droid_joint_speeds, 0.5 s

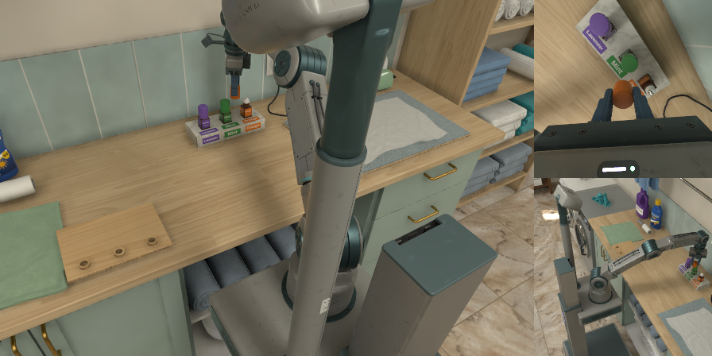R joints 23 50 29 49 -21 84 -58, 708 -129 166, 0 2 -100, 83 -55 -1, 30. Torso joints 523. Base. Camera -323 397 778, 64 -41 -64, -51 -86 4

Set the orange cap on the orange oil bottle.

[-0.04, 0.35, 0.16, -0.72, -0.28, 0.32, -1.92, 1.00, 0.000, 0.000, 0.000, 0.000]
